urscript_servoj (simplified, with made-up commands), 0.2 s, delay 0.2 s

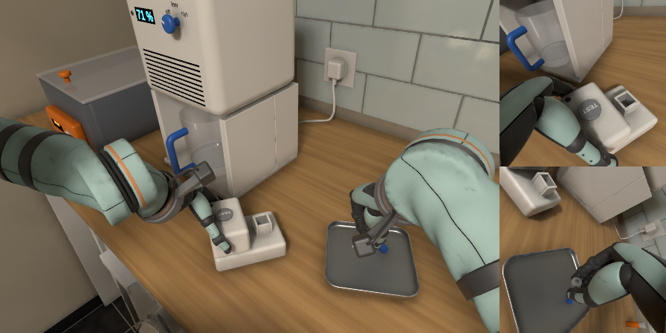R joints -37 74 76 127 118 -88 24, 361 -472 50, 4 -17 -99, 97 26 0, 7, tips 13 27 105, 18 48 106, 3 47 106. L joints 129 9 -75 93 97 -94 167, 394 -258 53, -6 -52 -85, -97 -16 16, 81, tips 14 14 101, 19 -88 105, 4 -82 106. Torso joints 124. Camera 16 -324 425, 82 4 -57, -1 -100 -7
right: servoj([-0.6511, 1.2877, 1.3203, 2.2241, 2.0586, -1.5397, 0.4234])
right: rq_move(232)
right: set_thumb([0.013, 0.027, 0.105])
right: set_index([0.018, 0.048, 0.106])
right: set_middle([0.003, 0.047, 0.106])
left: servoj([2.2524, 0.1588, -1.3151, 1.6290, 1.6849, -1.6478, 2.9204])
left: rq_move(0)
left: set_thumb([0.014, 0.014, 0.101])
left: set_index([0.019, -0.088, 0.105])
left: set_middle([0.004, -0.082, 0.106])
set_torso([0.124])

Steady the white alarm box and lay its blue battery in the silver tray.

right: servoj([-0.6452, 1.2568, 1.2620, 2.2795, 1.9913, -1.4949, 0.4347])
right: rq_move(255)
right: set_thumb([0.014, 0.037, 0.103])
right: set_index([0.018, 0.041, 0.104])
right: set_middle([0.004, 0.044, 0.104])
left: servoj([2.2518, 0.1520, -1.3218, 1.6275, 1.6741, -1.6471, 2.9246])
left: rq_move(29)
left: set_thumb([0.010, 0.005, 0.103])
left: set_index([0.018, -0.077, 0.107])
left: set_middle([0.005, -0.074, 0.106])
